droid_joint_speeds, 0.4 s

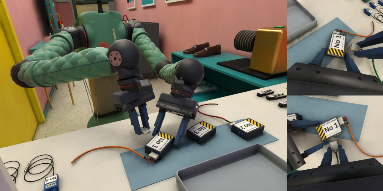R joints 80 32 -67 71 -110 89 -157, 1023 -235 41, 25 5 -97, 21 -98 0, 21. L joints 68 -6 -32 48 54 -74 144, 1073 -185 19, 28 -62 -73, -92 -40 0, 60. Torso joints 429. Camera 1402 -429 343, -80 43 -42, 50 86 -5

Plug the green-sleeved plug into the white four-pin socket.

[0.00, 0.00, 0.00, 0.00, 0.00, 0.00, 0.00, 1.00, 0.00, 0.00, 0.00, -0.01, 0.00, 0.00, 0.00, 0.64, 0.000]
